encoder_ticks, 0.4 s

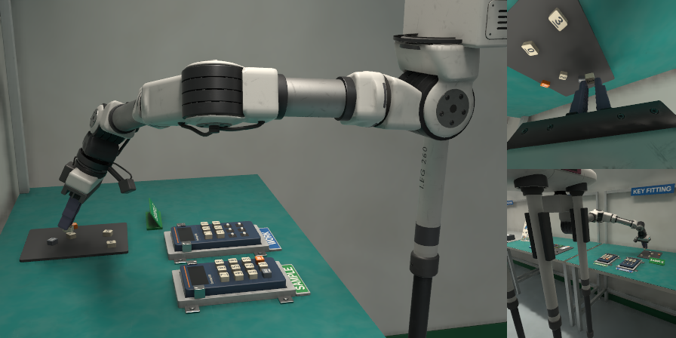R joints -3 97 108 82 -74 -59 -65, 808 -384 68, 42 -17 -89, 38 93 0, 14. Torso joints 655. Base. Camera 844 863 508, -32 -91 -27, -94 33 0
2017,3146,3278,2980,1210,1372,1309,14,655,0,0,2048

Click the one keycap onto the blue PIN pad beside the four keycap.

1869,3206,3236,3259,1184,1432,1472,0,655,0,0,2048
